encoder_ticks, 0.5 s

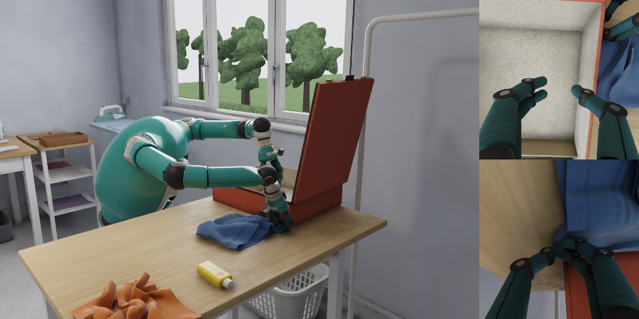R joints 96 64 -61 67 -81 70 53, 680 -262 22, 21 34 -92, -85 53 1, 0, tips 0 -4 144, 12 11 145, -12 6 147. L joints 120 23 -61 66 -103 92 -53, 599 -96 137, 22 -12 -97, -50 -87 0, 37, tips 0 28 145, 12 -26 147, -12 -26 147. Torso joints 356. Base. Camera 909 -1606 624, -27 93 -25, 96 28 -1
3136,2779,1358,2806,1128,2847,2656,0,0,-4,144,12,11,145,-12,6,147,3418,2314,1355,2798,873,3099,1448,37,0,28,145,12,-26,147,-12,-26,147,356,0,0,2048

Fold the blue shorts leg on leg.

3135,2779,1359,2805,1128,2845,2655,0,0,20,129,12,-6,137,-12,-17,134,3447,2244,1345,2743,870,3096,1470,35,0,27,146,12,-25,146,-12,-26,147,356,0,0,2048
